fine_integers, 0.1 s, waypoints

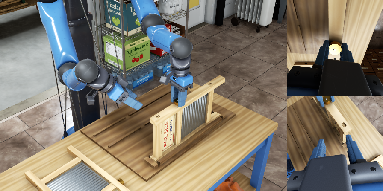R 643 -202 295, 23 67 -70, 95 -32 0, 50. L 686 -30 243, -1 0 -100, 100 -4 -1, 29. Base. Camera 1513 -850 1055, -65 51 -56, 63 78 -1
64348,-20156,29452,-20665,-14850,-8666,4953,68643,-3008,24254,-22616,-21755,94,2904,0,0,0

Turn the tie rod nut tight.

64301,-20116,29455,-20665,-14850,-8665,4953,68624,-3073,24318,-22647,-21722,97,1777,9,23,6
